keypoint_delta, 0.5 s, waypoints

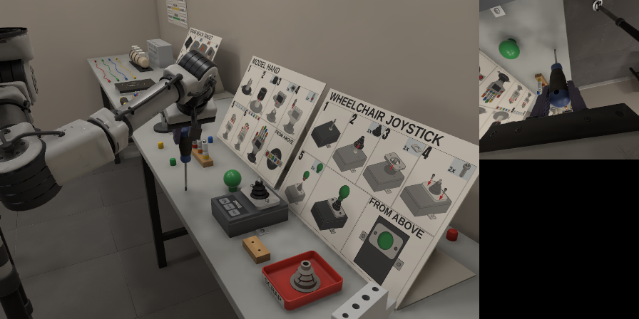R -146 369 910, -24 82 51, -91 -1 -42, 32. Base. Camera 541, -2 43 90, 100 4 0

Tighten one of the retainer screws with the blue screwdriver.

R482488540527536420545536428 B500500500
